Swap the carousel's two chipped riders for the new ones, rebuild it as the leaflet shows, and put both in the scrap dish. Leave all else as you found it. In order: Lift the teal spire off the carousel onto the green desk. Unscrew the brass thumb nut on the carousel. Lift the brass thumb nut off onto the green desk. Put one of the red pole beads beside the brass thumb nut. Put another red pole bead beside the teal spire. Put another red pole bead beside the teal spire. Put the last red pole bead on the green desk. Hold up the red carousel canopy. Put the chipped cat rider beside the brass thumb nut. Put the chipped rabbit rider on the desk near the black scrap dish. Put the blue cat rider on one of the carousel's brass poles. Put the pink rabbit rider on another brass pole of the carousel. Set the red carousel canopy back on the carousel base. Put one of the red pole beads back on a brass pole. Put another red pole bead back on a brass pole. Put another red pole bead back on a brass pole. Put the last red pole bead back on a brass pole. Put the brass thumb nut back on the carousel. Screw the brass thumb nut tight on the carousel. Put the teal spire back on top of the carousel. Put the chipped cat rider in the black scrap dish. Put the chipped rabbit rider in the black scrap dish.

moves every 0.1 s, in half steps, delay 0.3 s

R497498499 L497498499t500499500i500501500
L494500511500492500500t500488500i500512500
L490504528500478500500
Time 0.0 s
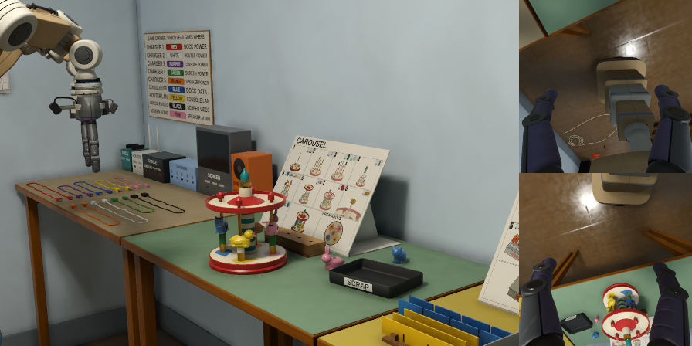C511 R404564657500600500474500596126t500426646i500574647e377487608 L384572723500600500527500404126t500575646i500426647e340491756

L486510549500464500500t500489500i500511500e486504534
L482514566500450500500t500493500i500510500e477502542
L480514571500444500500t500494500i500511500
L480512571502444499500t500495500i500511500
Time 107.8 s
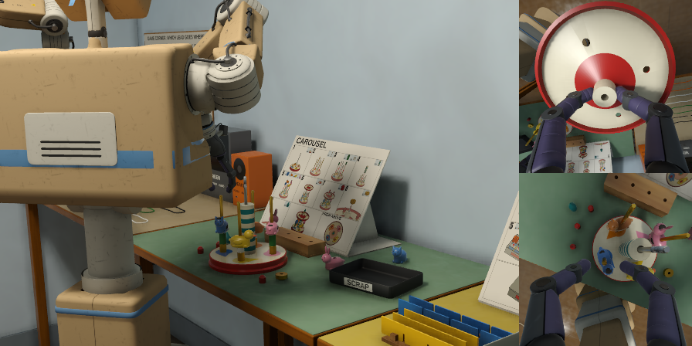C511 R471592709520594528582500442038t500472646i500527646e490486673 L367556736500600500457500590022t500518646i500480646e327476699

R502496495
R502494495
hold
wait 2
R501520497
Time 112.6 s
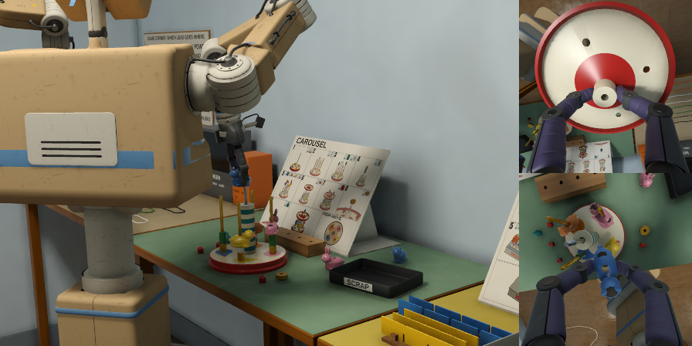C511 R486586689514598511525508404022t500480645i500519646e516486665 L367556736500600500457500590022t500519646i500480646e327476699

R552558433487582505500
R551558431486584502500
R551558431484584498500
R550560433485582495500
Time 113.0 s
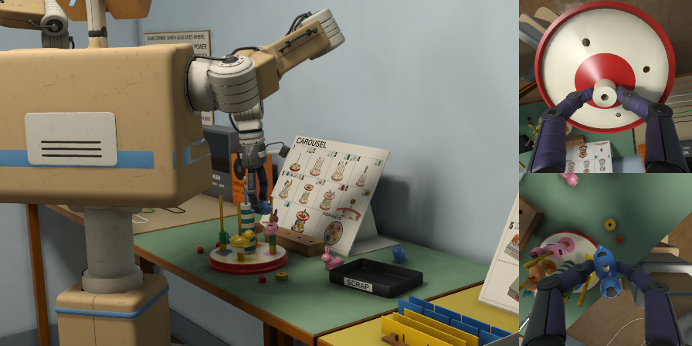C511 R497599674508600497463500407022t500480645i500519646e532499661 L367556736500600500457500590022t500519646i500480646e327476699

R547564437484580492500
R541570444483580490500
R535578455481580486500e518574475
R525580468483568485500e503576492
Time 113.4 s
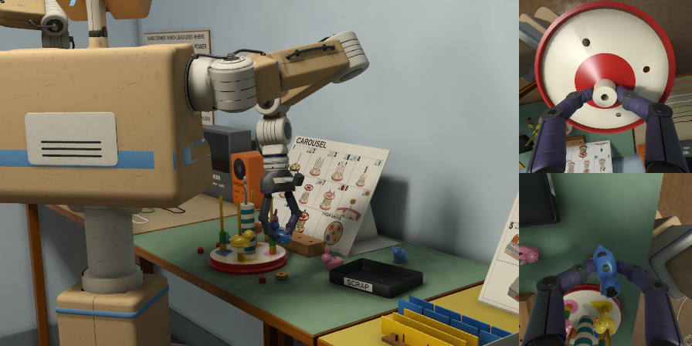C511 R509613659502598481414492449022t500480645i500519646e544511652 L367556736500600500457500590022t500519646i500480646e327476699

R513570484489546489500e493560503
R502552495495526493500e491548504
R498534496498510496500e494536500
R499518498
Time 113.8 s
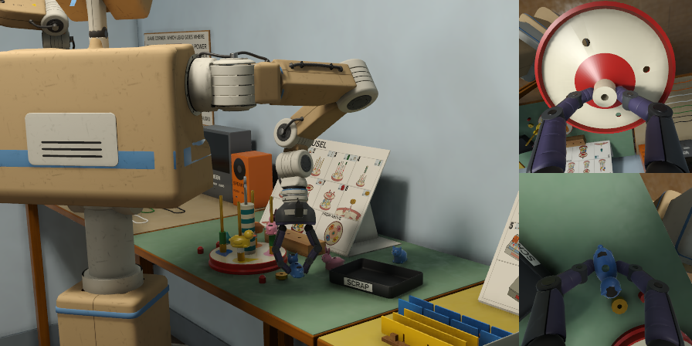C511 R516630650497595467400498502022t500480645i500519646e548526647 L367556736500600500457500590022t500519646i500480646e327476699

hold
hold
hold
Rt500508498i500489497
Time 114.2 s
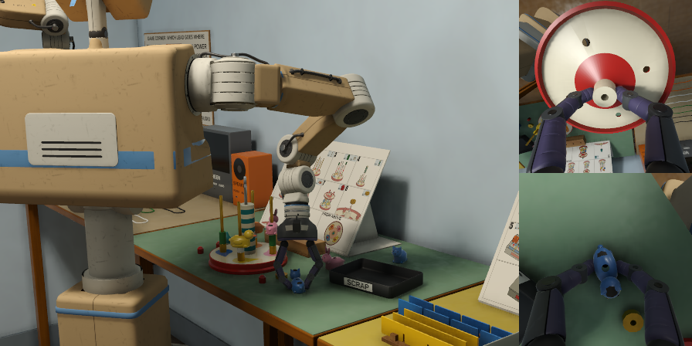C511 R516638650497594466400500510022t500480645i500519646e546534648 L367556736500600500457500590022t500519646i500480646e327476699

Rt500503499i500496499
Rt500499500i500501500
Rt500497500i500503500
Rt500495500i500505500
Rt500491500i500509500
Rt500494500
Ri500505500
R499494498
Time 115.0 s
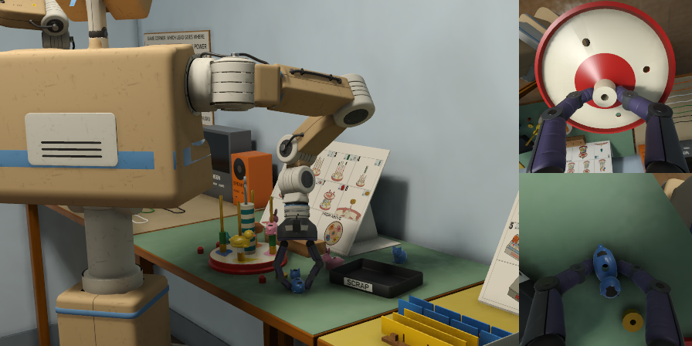C511 R516638650497594466400500509030t500476646i500523646e546534648 L367556736500600500457500590022t500519646i500480646e327476699

R499474498
R499450498
R499432498
R498422496501498502500
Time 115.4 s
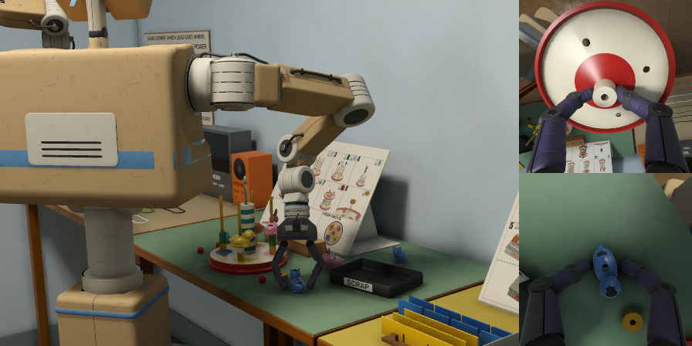C511 R516637650497594466400500509041t500471646i500529646e546534647 L367556736500600500457500590022t500519646i500480646e327476699

R497436499502486506500
R497454503506468510500
R494458518511444517500
R493458529516426522500
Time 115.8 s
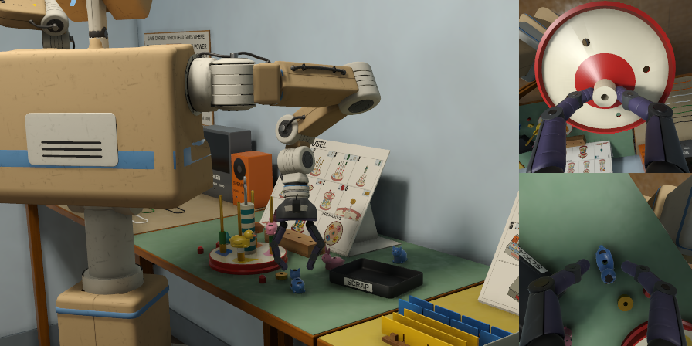C511 R516624650497594467400500509041t500471646i500529646e550526644 L367556736500600500457500590022t500519646i500480646e327476699

R489460537520416522500e501470497
R487462542522412521500e500466500
R488466544520412517500
R487468547521412513500
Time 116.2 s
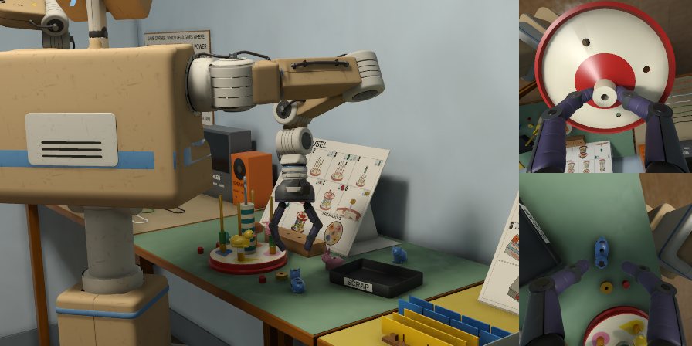C511 R515615654497597474405489470041t500471646i500529646e551521642 L367556736500600500457500590022t500519646i500480646e327476699

R487470547522410510500
R486470545523412508500
R487470547524410505500
R489472546522412501500e492480508
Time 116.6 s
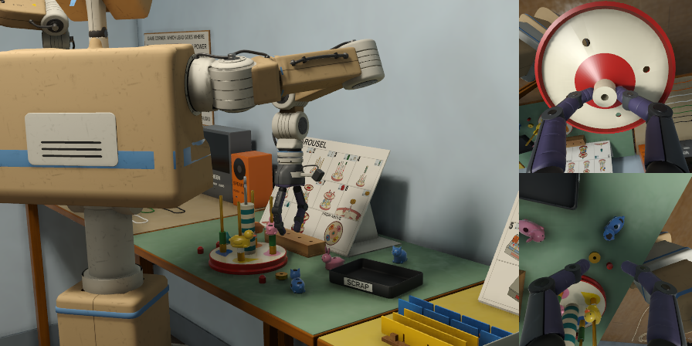C511 R512607665496599488448488416041t500471646i500529646e551515642 L367556736500600500457500590022t500519646i500480646e327476699

R487470547523410497500
R487472547524410494500
R487474547523412493500
R487472547523412488500
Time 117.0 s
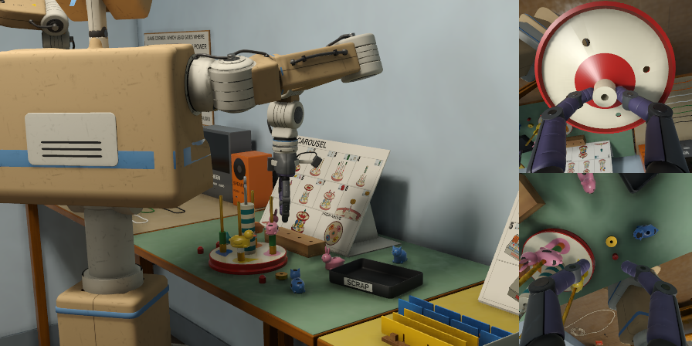C511 R510602676495600502513503401041t500471646i500529646e550511642 L367555736500600500457500590022t500519646i500480646e327476699

R488472548524412484500e491482510
R488476548523414482500
R488480548522414480500
R486482545521418478500
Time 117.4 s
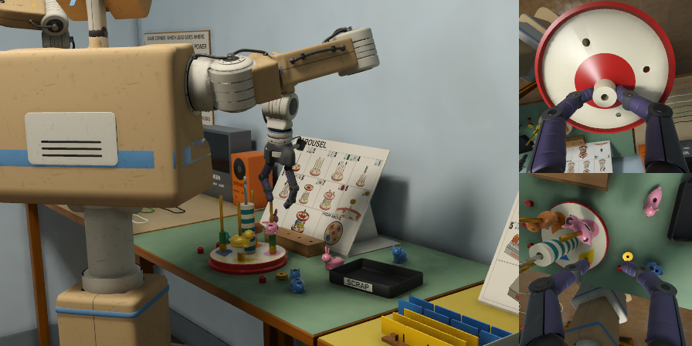C511 R507596687495599516573514434041t500471646i500529646e548508644 L367556736500600500457500590022t500519646i500480646e327476699

R491492534518436482500
R494502522514456486500
R498504510508476492500
hold
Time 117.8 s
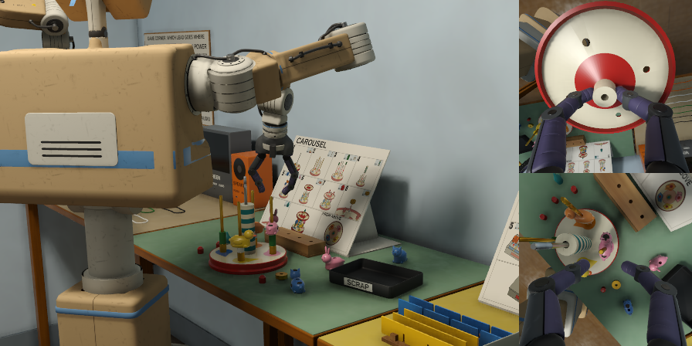C511 R504592698495596529600507494041t500471646i500529646e546506646 L367556736500600500457500590022t500519646i500480646e327476699

hold
hold
hold
hold
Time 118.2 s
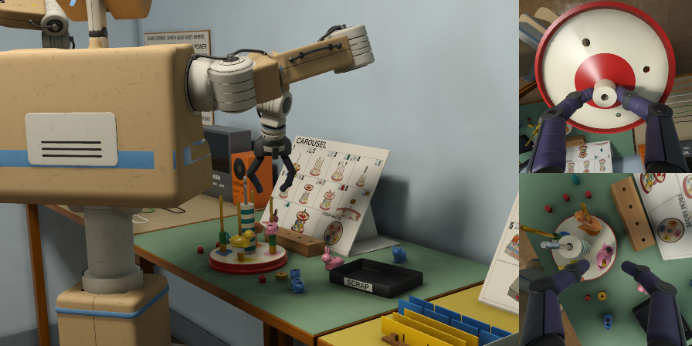C511 R503592702495594534599500515041t500471646i500529646e546507647 L367556736500600500457500590022t500519646i500480646e327476699

R497496497
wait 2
R499498498
hold
R499502498
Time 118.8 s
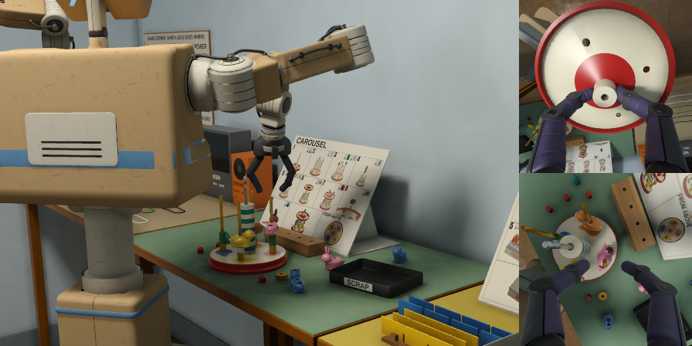C511 R503592702495594534599500515041t500471646i500529646e546507647 L367556736500600500457500590022t500519646i500480646e327476699

R499520498t500503500i500494499
R499540498499500498500t500499500i500500501
R499558498t500504499i500494499e494534518
R499566498t500500501i500501501e495538515
R499568498e496544512
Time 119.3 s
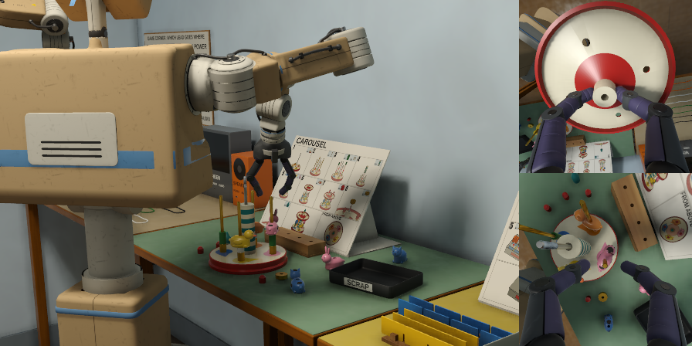C511 R503596702495594534599500515038t500472646i500527646e546508648 L367556736500600500457500590022t500519646i500480646e327476699

R498564496e498546510
R498548496t500499500i500501500e499534507
R499532498
R501516497
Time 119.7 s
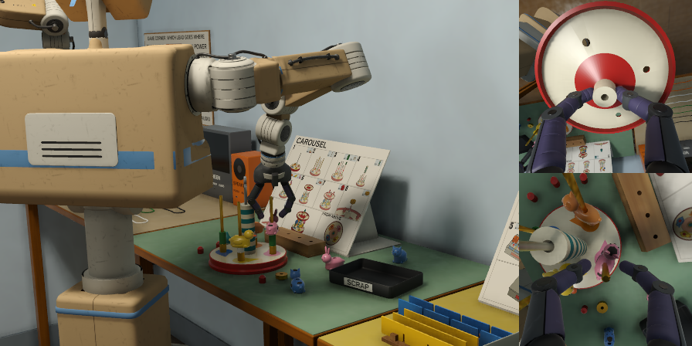C511 R503611702495594533599500515038t500472646i500527647e545517651 L367556736500600500457500590022t500519646i500480646e327476699

R500504496
hold
hold
Rt500505500i500495500
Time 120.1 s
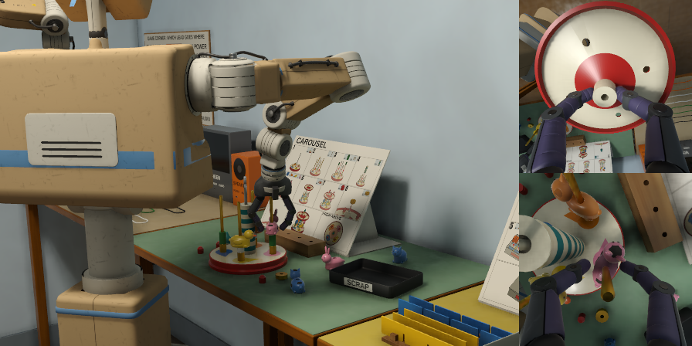C511 R503617702495594533599500515039t500472646i500527647e545522652 L367556736500600500457500590022t500519646i500480646e327476699

hold
Rt500505500i500495500
Rt500505500i500495500
Rt500505500i500495500
Rt500505500i500495500
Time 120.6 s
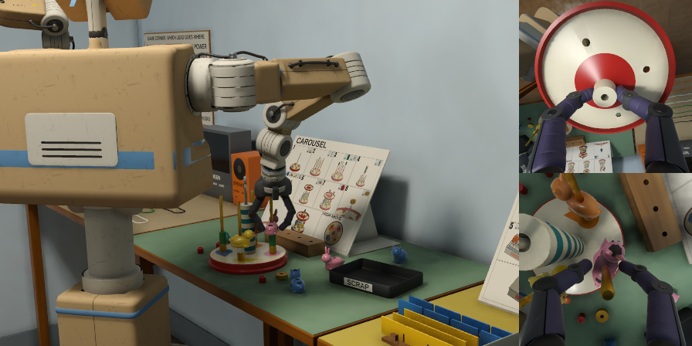C511 R503617702495594534599500515032t500475646i500524647e545522652 L367556736500600500457500590022t500519646i500480646e327476699

Rt500503499i500495498
Rt500506497i500489496
R499498498t500510495i500483493
Rt500511496
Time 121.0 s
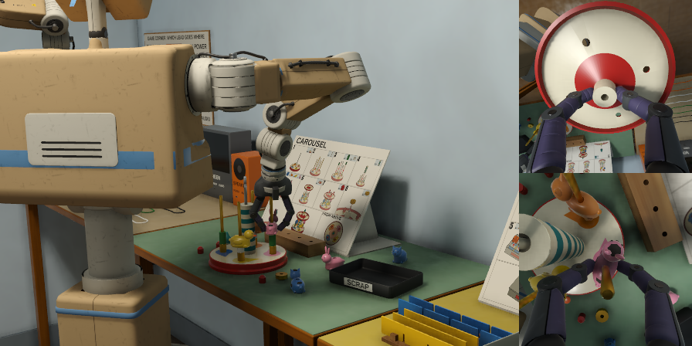C511 R503617702495594534599500515025t500479647i500521647e545522652 L367556736500600500457500590022t500519646i500480646e327476699

Ri500484494
R499496498
R499492498
R499472498
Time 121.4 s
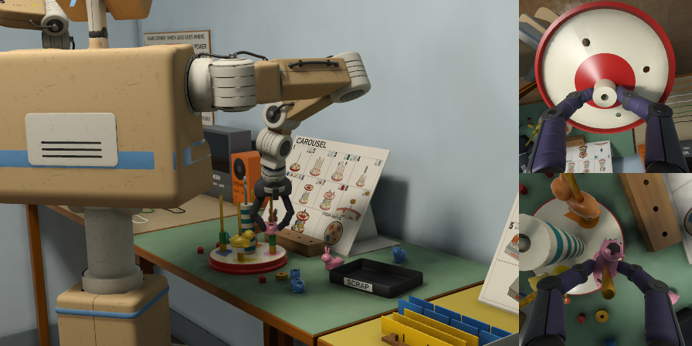C511 R503617702495594534599500515022t500480645i500519646e545522652 L367556736500600500457500590022t500519646i500480646e327476699

R499450498
R499426498
R498412496
R499406498
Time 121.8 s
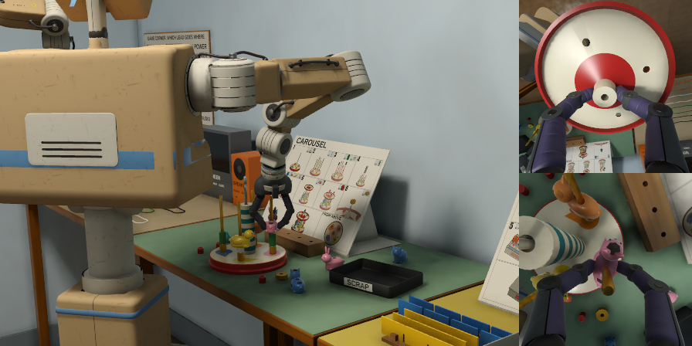C511 R503615702495594534599500515022t500480645i500519646e545521651 L367556736500600500457500590022t500519646i500480646e327476699

R501408497
R503422497498502501500e498450486
R512442493498508501500
R537468485496518502500
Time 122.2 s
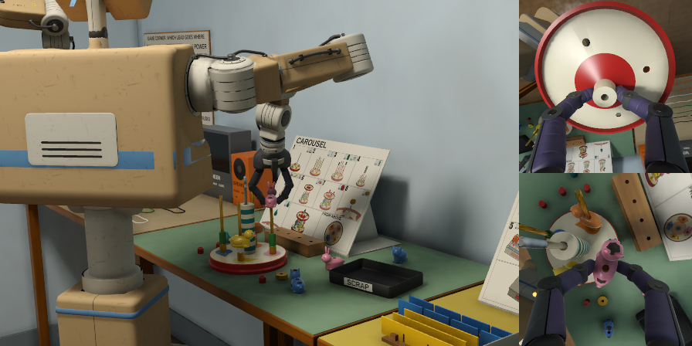C511 R503597702495594534599500515022t500480645i500519646e546510648 L367556736500600500457500590022t500519646i500480646e327476699

R565490475493526503500
R586508468492534501500
R592518466494536500500
R597524462494540500500
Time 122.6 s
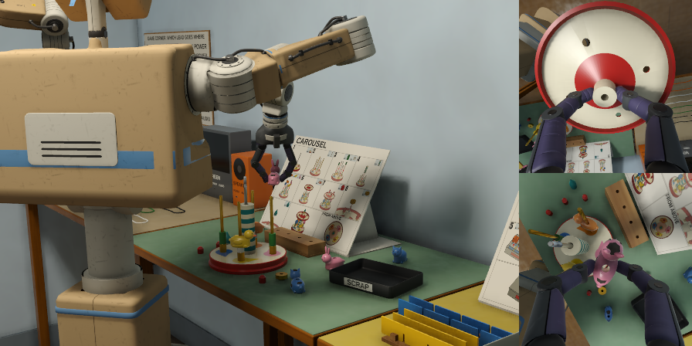C511 R509585700497595533600501505022t500480645i500519646e549503640 L367556736500600500457500590022t500519646i500480646e327476699

R592528461494540500500e517518458
R595528462494540500500
R596526464496538500500
R595528462497540497500
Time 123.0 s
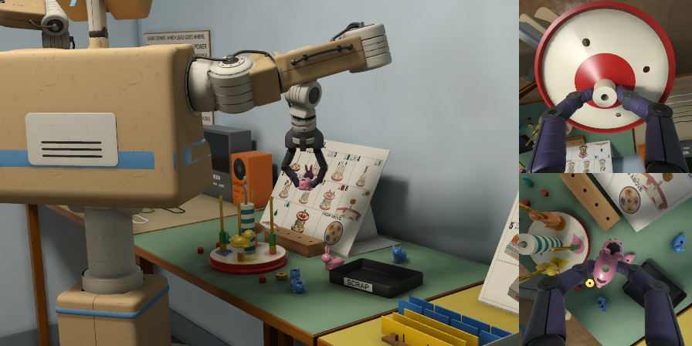C511 R527589693503596528598502481022t500480645i500519646e554507632 L367556736500600500457500590022t500519646i500480646e327476699

R593528463497540497500
R594526465498540496500
R595526462500540496500
R591524464500538496500
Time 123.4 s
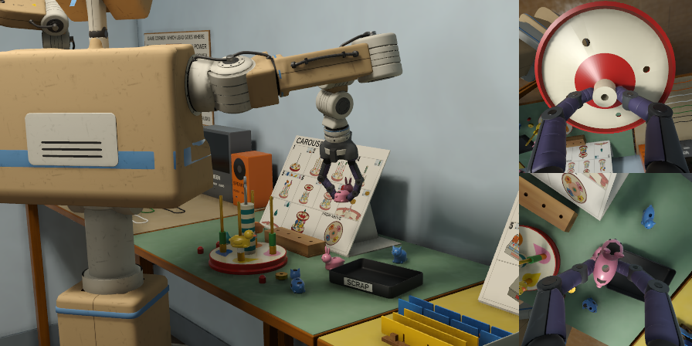C511 R549596685510597522588502452022t500480645i500519646e557512622 L367555736500600500457500590022t500519646i500480646e327476699

R591526464500538494500
R592528466501540493500
R590532467501538493500
R583544470501538493500
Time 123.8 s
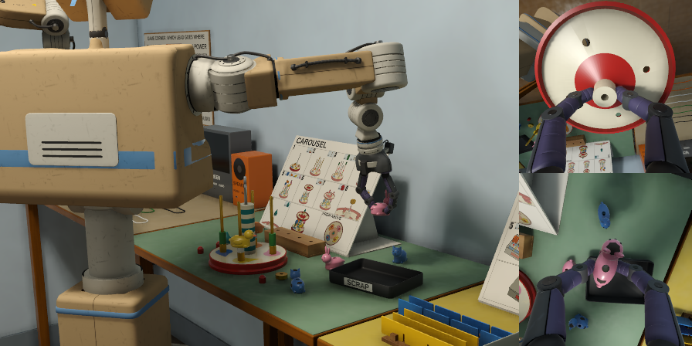C511 R570603677517597517570500428022t500480645i500519646e558516615 L367555736500600500457500590022t500519646i500480646e327476699

R575558473503540492500
R558574478505540491500
R540586486507536491500
R518582492506528493500
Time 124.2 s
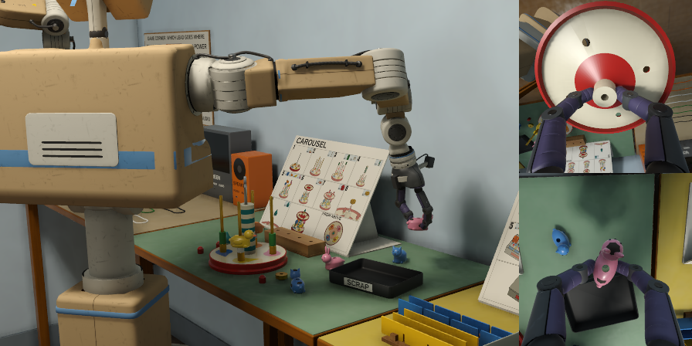C511 R593613669526596509542498409022t500480645i500519646e558522618 L367555736500600500457500590022t500519646i500480646e327476699

R502570499504520494500
R494550502
R494530502
R494512502502500499500
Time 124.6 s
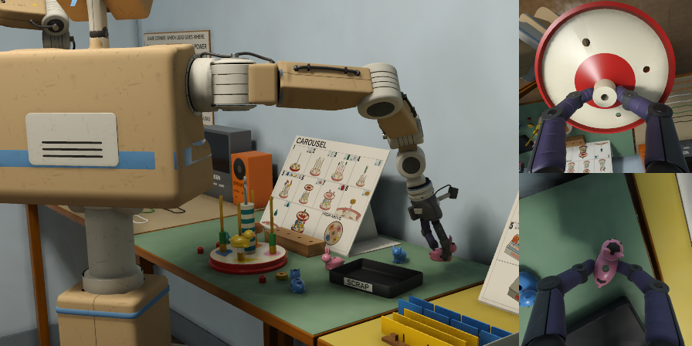C511 R601631666532595505518499402022t500480645i500519646e556531626 L367555736500600500457500590022t500519646i500480646e327476699

R496502500
hold
R496498500
Rt500508497i500489496
